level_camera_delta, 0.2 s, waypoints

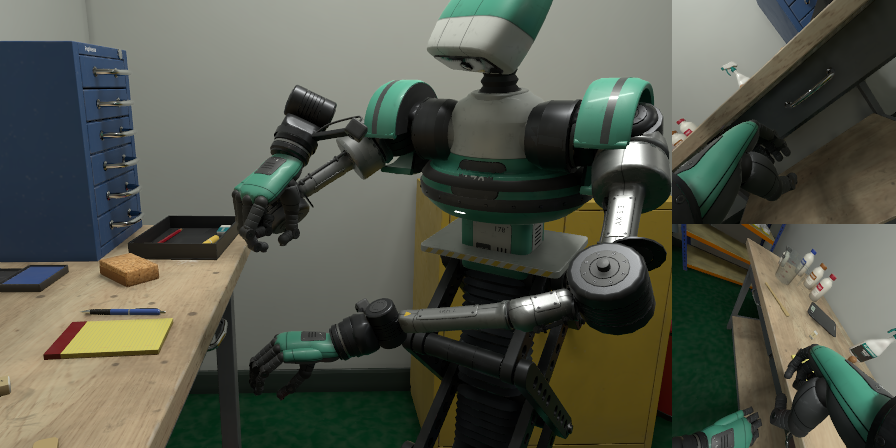R -91 228 746, 0 100 0, -62 0 -78, 13, tips 17 27 107, 17 67 108, 6 44 74, -10 40 66, -21 39 60. L -109 486 815, -50 87 -2, 87 50 2, 26, tips 15 -27 125, 21 -67 125, 4 -67 125, -12 -67 122, -28 -70 109. Camera 493, 0 25 97, 100 0 0

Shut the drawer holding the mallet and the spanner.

done
